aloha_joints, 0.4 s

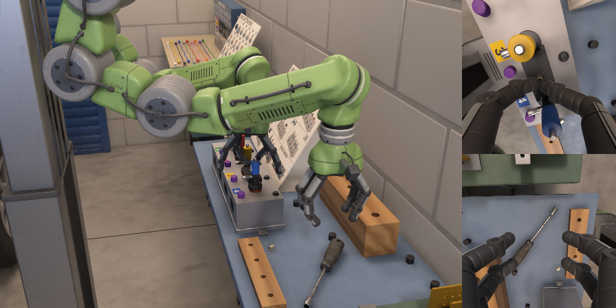R joints 20 -22 78 51 130 135 -71, 455 -333 199, 0 1 -100, -100 0 0, 55, tips 18 -36 146, 18 35 146, -18 36 146, -18 -36 146. L joints -30 -25 54 78 129 137 -41, 379 21 144, 0 0 -100, 94 -34 0, 0, tips 17 6 146, 18 -7 146, -18 -74 147, -18 74 147. Torso joints 835. Base. Camera 131 -1096 682, 16 90 -41, 98 -18 -2
[-0.528, -0.430, 0.939, 1.363, 2.247, 2.386, -0.719, 0.00, 0.017, 0.006, 0.146, 0.018, -0.007, 0.146, -0.018, -0.074, 0.147, -0.018, 0.074, 0.147, 0.348, -0.387, 1.356, 0.887, 2.263, 2.362, -1.233, 0.44, 0.018, -0.036, 0.146, 0.018, 0.035, 0.146, -0.018, 0.036, 0.146, -0.018, -0.036, 0.146, 0.835, 0.000, 0.000, 0.000]

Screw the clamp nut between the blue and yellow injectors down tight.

[-0.503, -0.298, 0.765, 1.450, 2.187, 2.465, 0.172, 0.03, 0.019, 0.010, 0.147, 0.018, -0.010, 0.146, -0.018, -0.073, 0.147, -0.018, 0.073, 0.147, 0.348, -0.388, 1.357, 0.887, 2.263, 2.362, -1.233, 0.44, 0.018, -0.036, 0.146, 0.018, 0.036, 0.146, -0.018, 0.036, 0.146, -0.018, -0.036, 0.146, 0.835, 0.000, 0.000, 0.000]
